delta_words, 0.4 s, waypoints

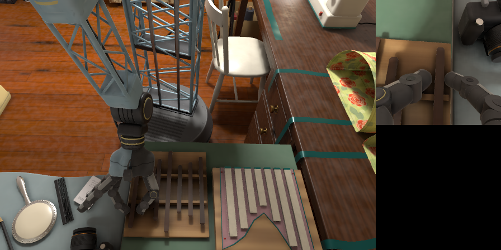R -138 672 204, -4 76 -65, -100 -5 0, 16, tips 0 -21 176, 30 125 157, 0 18 178, -30 125 157. Camera 706, 1 81 58, 100 -2 0

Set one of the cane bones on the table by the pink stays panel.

R left 1 down 2 tipaway 0 close 16t500506500i500500500m500492500r500500500
